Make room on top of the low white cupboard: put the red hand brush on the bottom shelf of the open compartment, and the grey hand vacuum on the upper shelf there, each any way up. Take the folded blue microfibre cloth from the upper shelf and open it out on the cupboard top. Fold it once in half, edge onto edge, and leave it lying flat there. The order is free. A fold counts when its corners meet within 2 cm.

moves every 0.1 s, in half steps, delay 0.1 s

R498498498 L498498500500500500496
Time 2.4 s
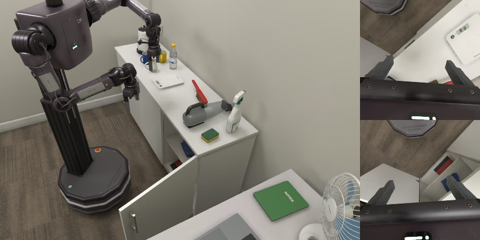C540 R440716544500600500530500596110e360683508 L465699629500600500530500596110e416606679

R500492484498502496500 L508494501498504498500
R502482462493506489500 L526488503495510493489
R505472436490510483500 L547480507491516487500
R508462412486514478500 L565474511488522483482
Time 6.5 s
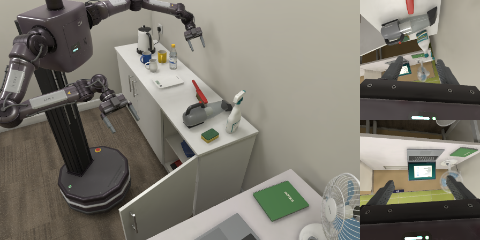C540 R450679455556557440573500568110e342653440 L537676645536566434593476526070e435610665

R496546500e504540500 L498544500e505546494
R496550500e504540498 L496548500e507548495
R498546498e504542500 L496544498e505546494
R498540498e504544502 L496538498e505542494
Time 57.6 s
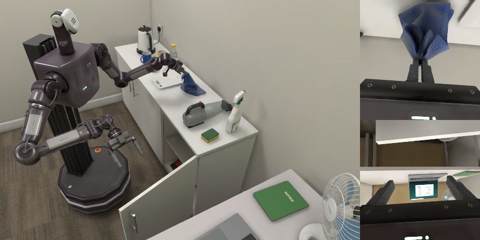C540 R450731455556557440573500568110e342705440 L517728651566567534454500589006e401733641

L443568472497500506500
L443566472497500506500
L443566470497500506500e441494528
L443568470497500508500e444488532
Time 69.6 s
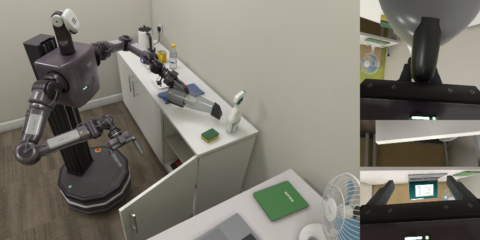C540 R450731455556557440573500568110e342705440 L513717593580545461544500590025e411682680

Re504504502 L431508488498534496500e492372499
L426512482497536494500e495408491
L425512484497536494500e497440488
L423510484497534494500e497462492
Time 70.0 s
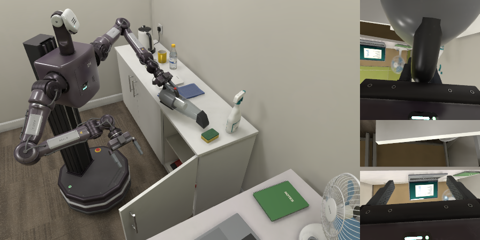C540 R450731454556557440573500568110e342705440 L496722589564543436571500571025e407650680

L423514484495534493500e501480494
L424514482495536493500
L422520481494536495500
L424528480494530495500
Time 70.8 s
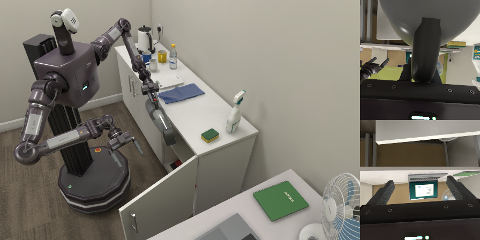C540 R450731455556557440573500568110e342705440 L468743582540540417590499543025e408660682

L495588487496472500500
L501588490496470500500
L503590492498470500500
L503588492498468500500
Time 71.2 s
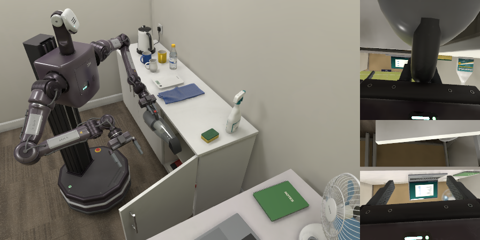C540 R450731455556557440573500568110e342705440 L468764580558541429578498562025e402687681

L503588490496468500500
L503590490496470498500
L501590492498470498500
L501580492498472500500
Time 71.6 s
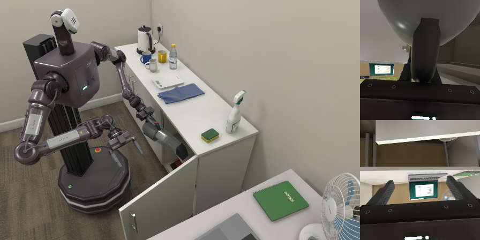C540 R450731455556558440573500568110e342705440 L470783578571541443563498578025e395707674

L499560494498478500500
L500534496498486498500
L498510498
hold
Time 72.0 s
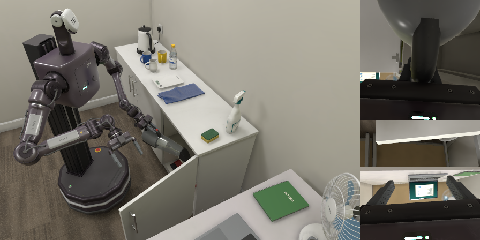C540 R450731454556558440573500568110e342705440 L470797577578543455551498586025e389721663

hold
L498492500494500495500
hold
hold
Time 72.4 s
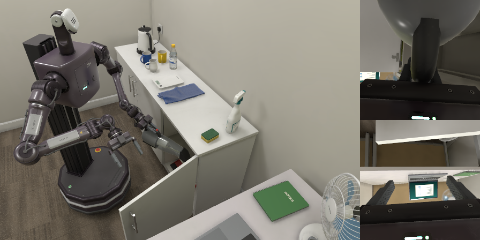C540 R450731454556558440573500568110e342705440 L470796577578542454551500586025e389721663

L517498506497494494500
L537504510495488491500
L559508517495480491500
L570512518497478492500
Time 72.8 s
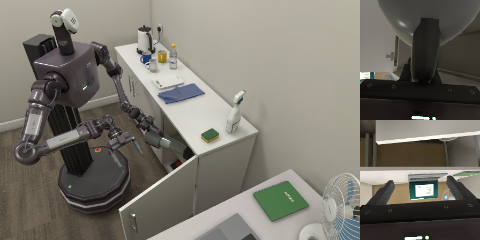C540 R450731454556557440573500568110e342705440 L478799579583540461543500590025e389726658

L576514520497476490500
L574514522495476491500
L572512522495476491500
L572510524497476492500e532524443
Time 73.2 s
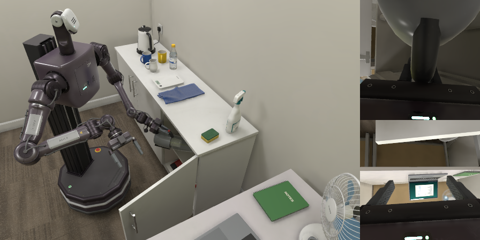C540 R450731454556558440573500568110e342705440 L493803583589536474528500596025e391731648

L570510526497478492500e536520444
L569508530499478494500e532516443
L565504531499478494500e532510443
L561500533499480494500e536506446
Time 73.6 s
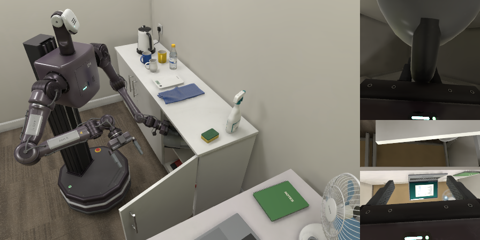C540 R450731454556558440573500568110e342705440 L511808590594534492508500600025e400737633

L559500535498482496500e538500448
L557500534498482496500
L545504529500484496500
L530512519500488498500
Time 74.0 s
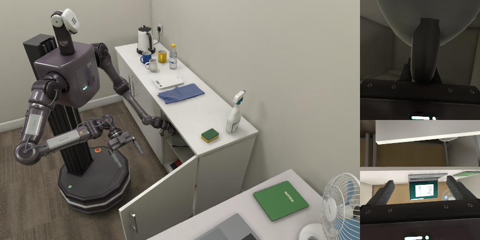C540 R450731455556558440573500568110e342705440 L522810596594534504495501600025e407736624

L515516512
L504514502
L496510502500500498500
L496502500
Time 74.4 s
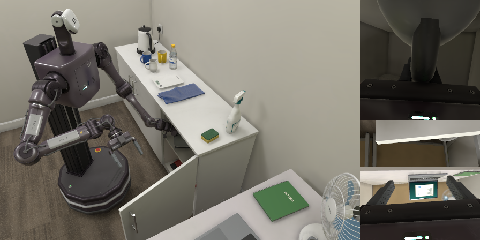C540 R450731454556558440573500568110e342705440 L526815598593536507492501600025e413735614

L496500502
hold
hold
hold
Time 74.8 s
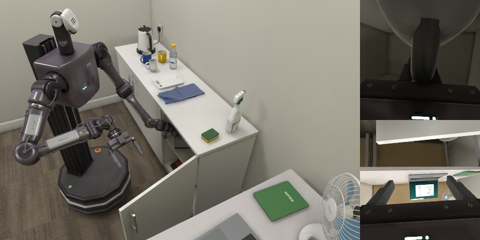C540 R450731454556558440573500568110e342705440 L526815598593535508492500600025e414734611

L496502504500500502540
L496502504500500502540
L496502504500500500540
L496502504500500500540
L496502504500500502540
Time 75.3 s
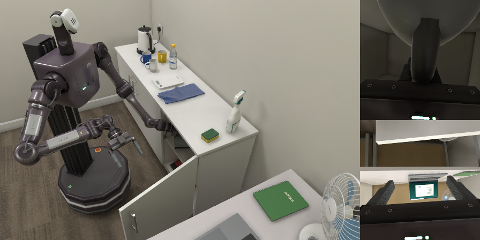C540 R450731454556557440573500568110e342705440 L525815598593536508492500600030e414734612

L498500502500500500533
hold
hold
hold
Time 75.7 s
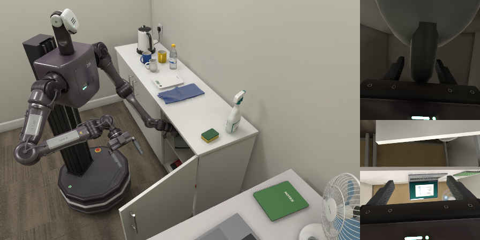C540 R450731454556557440573500568110e342705440 L525816598593536508492500600070e414734612

hold
hold
hold
L486486500
L472474499
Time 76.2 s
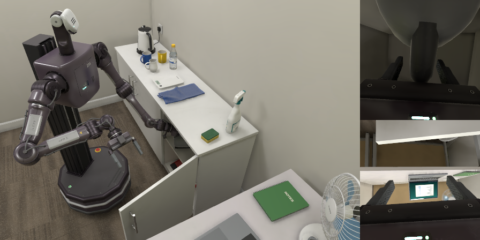C540 R450731454556558440573500568110e342705440 L524815598593536508492500600070e412735615

L454462497
L441452489500498500492
L428448476500496504500
L422448461497494506482
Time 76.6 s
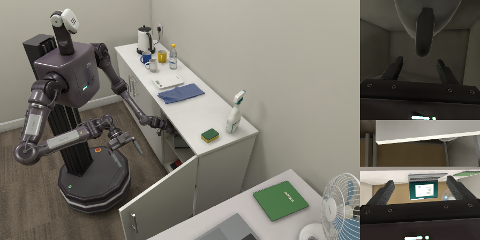C540 R450731454556557440573500568110e342705440 L514807596592537509490500600070e403737626

L419452453497492508500
L419454449499490508480e464506502
L419450449499490510500e469506493
L423444453499492510493
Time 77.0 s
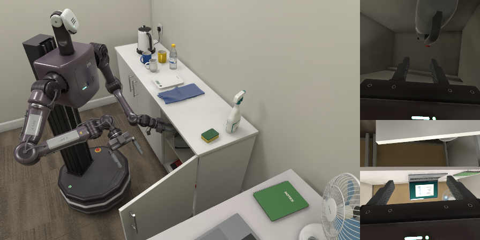C540 R450731454556557440573500568110e342705440 L496796585589543514485500599044e391739631

L432430462499492508500
L443418474499494506500
L460406494500498504500
L481398510500502504500e471500505
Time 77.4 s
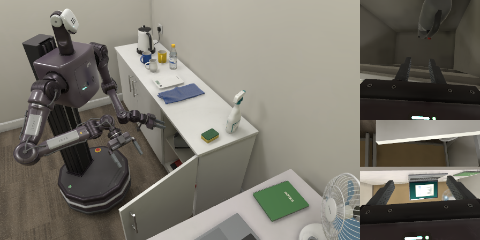C540 R450731454556558440573500568110e342705440 L481777578585549517480500598037e383739630

L499396528500504502500e460500498
L511402543500502500497e477498508
L526414559500500502500
L536430572499498506500
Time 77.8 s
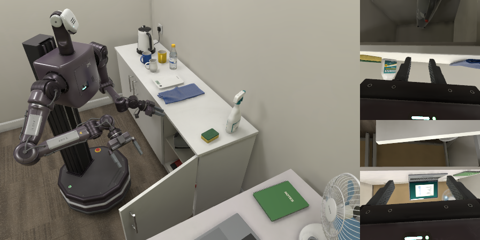C540 R450731454556557440573500568110e342705440 L483756587584552515482500598034e379739633

L545450583497496508500
L548466590497492508500
L552480594497490508500
L554488592497490510500
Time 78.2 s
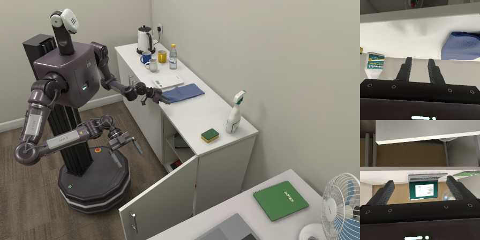C540 R450731454556557440573500568110e342705440 L494748606580557518477501597034e382736641

L554490594497490510500
L554490594497490510500
L552494594499490510500
L552498594499490508500
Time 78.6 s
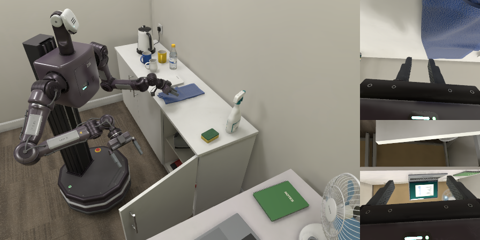C540 R450731454556557440573500568110e342705440 L505746625574563523470500596034e382738636

L552502596497490506500
L552504596497490506500
L552508596498490504500
L550512596498490504500
